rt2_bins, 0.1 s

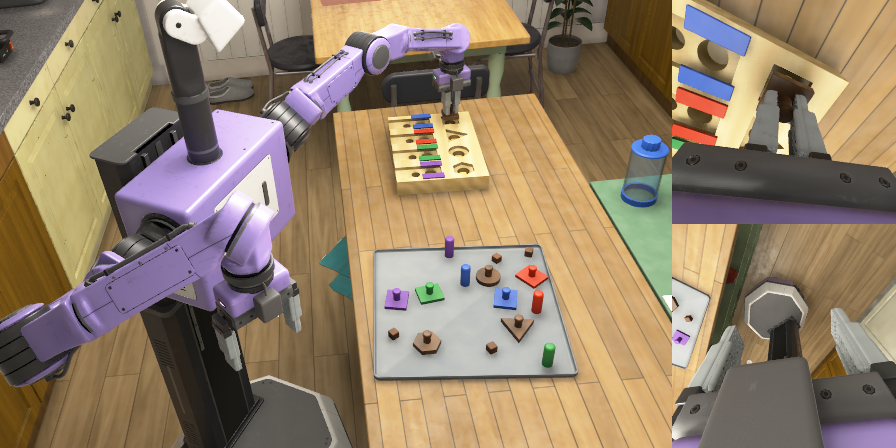R 375 -330 340, 0 0 -100, -41 -91 0, 94. L 262 823 83, 0 0 -100, 73 68 0, 16. Base. Camera 824 -863 1082, -39 68 -62, 89 45 -8

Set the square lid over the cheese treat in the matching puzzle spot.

0 128 128 128 128 128 128 0 128 128 124 128 128 128 255 128 128 128
